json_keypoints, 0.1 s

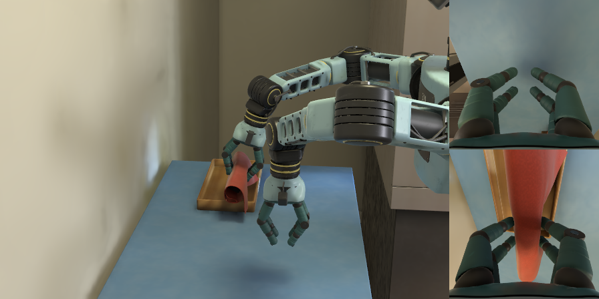R 539 -256 97, 30 1 -95, -95 0 -30, 33, tips 19 -21 131, 19 28 131, -19 29 132, -19 -20 131. L 405 151 106, 0 0 -100, 100 -1 0, 20, tips 18 18 131, 19 -18 131, -19 -18 131, -19 18 131. Base. Camera 363 1564 754, 11 -94 -31, -99 -12 0
{"right": {"points": [503.4, -257.2, 211.1, 564.3, -256.4, 104.4, 514.0, -256.3, 88.7], "thumb": [18.7, -20.7, 130.7], "index": [18.6, 28.2, 131.3], "middle": [-18.6, 28.9, 131.6], "ring": [-18.6, -20.1, 131.4]}, "left": {"points": [405.5, 151.4, 225.5, 425.1, 151.1, 105.5, 385.4, 151.6, 105.6], "thumb": [18.4, 18.0, 131.0], "index": [18.6, -17.9, 130.9], "middle": [-18.6, -18.3, 131.1], "ring": [-18.6, 18.1, 131.1]}, "base": [0.0, 0.0, 0.000]}

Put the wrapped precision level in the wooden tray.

{"right": {"points": [530.6, -313.7, 210.7, 594.4, -313.3, 107.3, 559.2, -313.3, 92.6], "thumb": [18.7, 3.5, 120.1], "index": [18.6, -11.3, 113.4], "middle": [-18.6, -10.9, 113.7], "ring": [-18.6, 16.0, 110.9]}, "left": {"points": [405.1, 151.5, 225.6, 424.7, 151.2, 105.6, 385.1, 151.7, 105.6], "index": [18.6, -17.8, 131.0], "middle": [-18.6, -18.6, 131.2], "ring": [-18.6, 18.2, 131.1]}, "base": [-0.2, -0.1, 0.000]}
